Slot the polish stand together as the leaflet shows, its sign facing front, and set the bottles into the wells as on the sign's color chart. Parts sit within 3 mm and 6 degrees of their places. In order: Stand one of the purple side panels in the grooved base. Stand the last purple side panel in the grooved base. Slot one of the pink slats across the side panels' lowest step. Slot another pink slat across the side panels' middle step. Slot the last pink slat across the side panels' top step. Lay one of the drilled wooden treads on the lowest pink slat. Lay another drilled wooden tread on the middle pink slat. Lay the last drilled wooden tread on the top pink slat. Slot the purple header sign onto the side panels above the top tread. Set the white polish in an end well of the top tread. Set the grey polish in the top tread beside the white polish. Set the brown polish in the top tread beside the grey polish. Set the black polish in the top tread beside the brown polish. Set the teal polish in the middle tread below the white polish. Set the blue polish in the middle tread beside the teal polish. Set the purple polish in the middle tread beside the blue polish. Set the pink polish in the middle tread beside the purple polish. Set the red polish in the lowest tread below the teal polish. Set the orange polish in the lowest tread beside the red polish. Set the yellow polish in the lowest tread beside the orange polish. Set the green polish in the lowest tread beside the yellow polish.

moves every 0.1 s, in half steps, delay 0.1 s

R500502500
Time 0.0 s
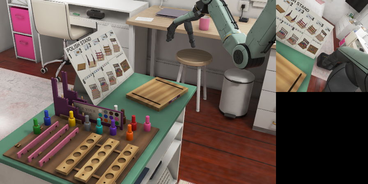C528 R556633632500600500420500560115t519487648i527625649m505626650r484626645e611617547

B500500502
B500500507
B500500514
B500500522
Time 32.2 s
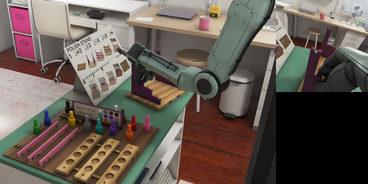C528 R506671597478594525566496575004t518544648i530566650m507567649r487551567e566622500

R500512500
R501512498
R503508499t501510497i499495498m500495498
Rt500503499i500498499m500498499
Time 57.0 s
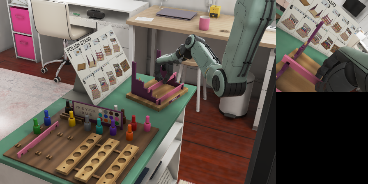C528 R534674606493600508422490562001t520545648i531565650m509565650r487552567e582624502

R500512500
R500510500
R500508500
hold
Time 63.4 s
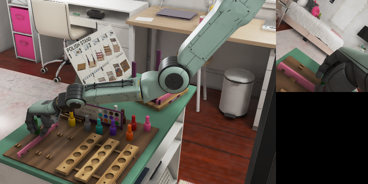C528 R408683508477597511413474541015t519539649i531573650m509573650r487548579e531610486

R500530500
R500526500
R500518500
R500510500
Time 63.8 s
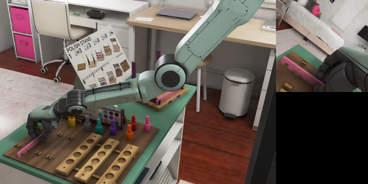C528 R408688508477597511413474541015t519539649i531573650m509573650r487548579e529608487

hold
hold
Rt500502500i500498500m499497500
R499504497t500505500i500495500m499494500
Rt500505500
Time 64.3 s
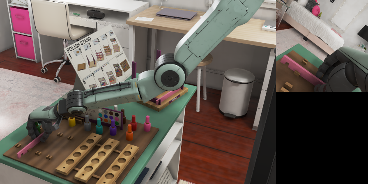C528 R408689508477597511413474541011t519541649i531571650m508570650r487548579e528608487

Rt500505500i499495500m500494500
Rt500505500i499495500m500494500
Rt500500499i500495500m500499499
Rt500502500i500498500m500498499
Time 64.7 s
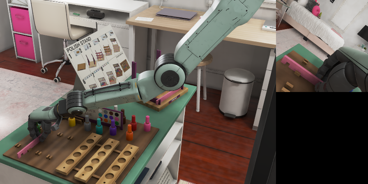C528 R408689508477597511413474541003t519543649i531566650m508566651r487548579e528608487

Rt501507498i499498499m500496498r500500499
R499504502t501513496i499497498m500494498r500500496
Rt502515495i499495498m500493497
R499500502i499495498r500500496
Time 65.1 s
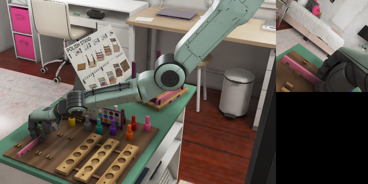C528 R408689508477597511413474541002t519545649i531566650m508565650r487549577e528608487

R499492502t501513496r500500497
R499480502r500500497
R502466501r500501497
R509456503503502499500
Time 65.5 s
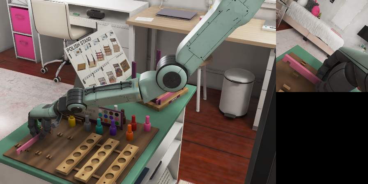C528 R408684509477597511413474541001t520545649i531566650m509565650r487549572e531610487

R523448512i499494498r500501497
R540446520503502499500
R555448530503504497500r500501497
R568452536504506495500
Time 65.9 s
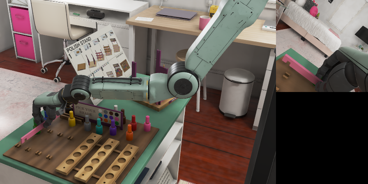C528 R415673512477597513413474542001t520545649i531566650m509565650r487550570e539614487

R574458543504506495500
R578464548504506495500r500501499
R583472554501506496500
R584480557501506496500
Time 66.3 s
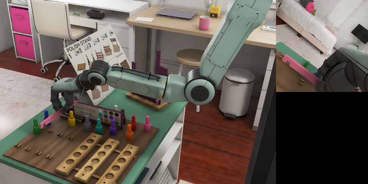C528 R434663523481597516415476546001t520545649i531566650m509565650r487551567e557622487

R583484561501506496500
R582488562
R584494563499504497500
R584496563497506497500
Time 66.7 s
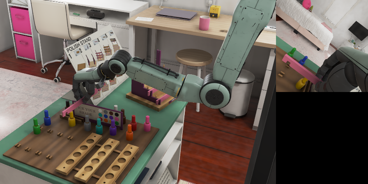C528 R451659535482597517416476548001t520545649i531566650m509565650r487551567e568624488

R581496564499506497500
R582498562499504497500
R586500564499506497500
R584498563499506497500
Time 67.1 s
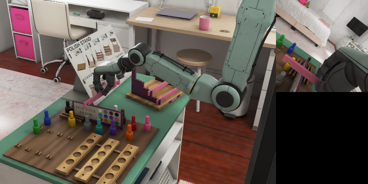C528 R472658551484598515417479552001t520545649i531566650m509565650r487551567e580626485

R585496561499504497500
R585498561499504497500
R582498562498506499500
R580498564499506497500
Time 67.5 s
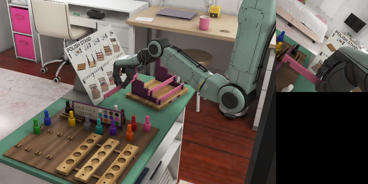C528 R491657564485598514419480555001t520545649i531566650m509565650r487551567e585626483

R578500567499504497500
R574500572499504497500
R570502579498506495500
R562504583496506494500
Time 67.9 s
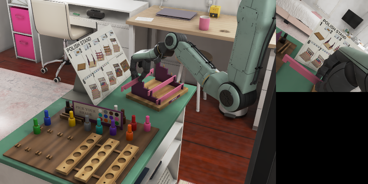C528 R506656578486598513420481557001t520545649i531566650m509565650r487551567e584626485

R555506587495504496500
R549508589495504496500
R543508585496504494500
R536510578498502495500
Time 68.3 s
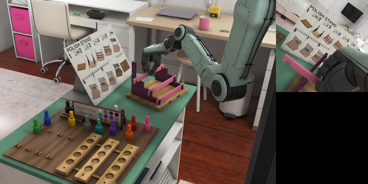C528 R518657597489599509422486561001t520545649i531566650m509565650r487551567e580625497

R528512567497502497500
R520514553497504497500
R513516536
R507518522501500498500
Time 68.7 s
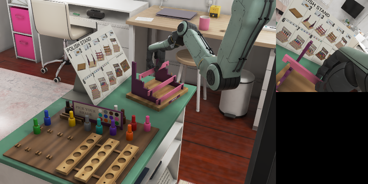C528 R524660612492599506422490562001t520545649i531566650m509565650r487551567e578621511

R504512512
hold
R500502500
hold
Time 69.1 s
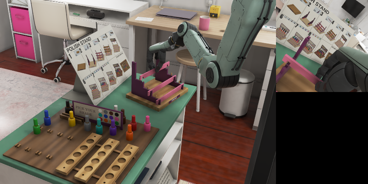C528 R525662613492599506422490562001t520545649i531566650m509565650r487551567e578621513

R498502499
hold
hold
R498506499502498501500
R498508499504498501500
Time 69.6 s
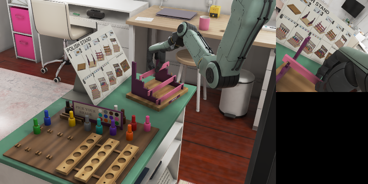C528 R524662613492599507422489561001t520545649i531566650m509565650r487551567e578621512

R499510497
R501512498502498501500
R500514500
R500516500
